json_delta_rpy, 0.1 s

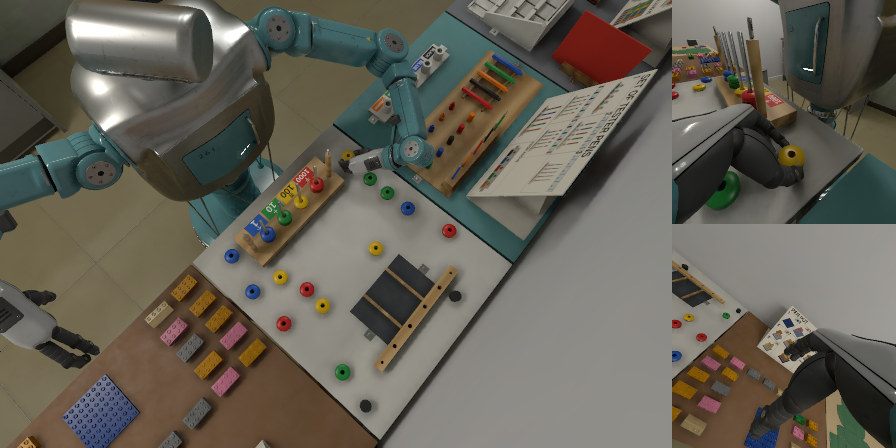R 394 -408 1218, 0 0 -100, 100 0 0, 96, tips 15 -12 123, 21 106 124, 4 106 125. L 348 260 835, -63 10 -77, 16 99 0, 19, tips 16 -22 125, 15 -69 126, 6 -44 74. Base. Camera 709 -135 1882, -22 21 -95, 68 73 1

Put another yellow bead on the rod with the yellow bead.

{"left": {"position": {"x": 0.0, "y": 0.0, "z": 1.1}, "grip": 0.04, "thumb": {"thumb_x": 0.0, "thumb_y": -3.0, "thumb_z": -0.9}, "index": {"index_x": -0.1, "index_y": 3.0, "index_z": -1.1}, "middle": {"middle_x": 0.0, "middle_y": 0.0, "middle_z": -1.0}}}
